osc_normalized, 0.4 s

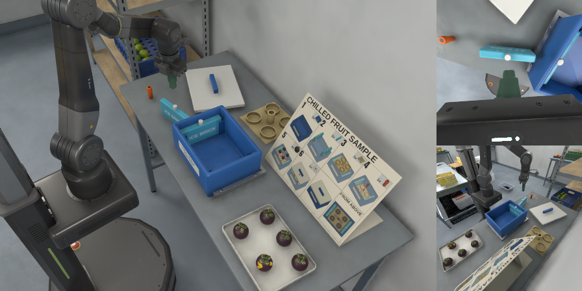R 474 108 206, 0 0 -100, 32 -95 0, 0. Base. Camera -70 -905 1130, 40 54 -74, 80 -60 0

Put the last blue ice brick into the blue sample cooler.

[0.013, 0.024, -0.114, 0.000, 0.000, -0.104, 0.27, 0.000, 0.000, 0.000]
